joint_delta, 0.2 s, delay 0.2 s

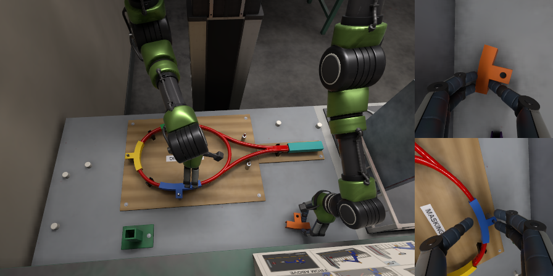R joints -15 -9 100 11 -111 27, 395 -134 117, 30 -4 -95, 94 -17 30, 34, tips 0 -26 145, 12 25 146, -12 25 147. L joints 6 23 41 6 -88 -14, 550 224 14, 29 -20 -94, -95 2 -30, 17, tips 0 15 145, 12 -19 147, -12 -18 146. Torso joints 845. Base. Camera 630 -123 825, -46 5 -89, 7 100 2

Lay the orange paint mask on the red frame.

R500499501500500500500t500500500i500500500m500500500 L486386784502335518485t500493498i500507498m500506499 B500500500
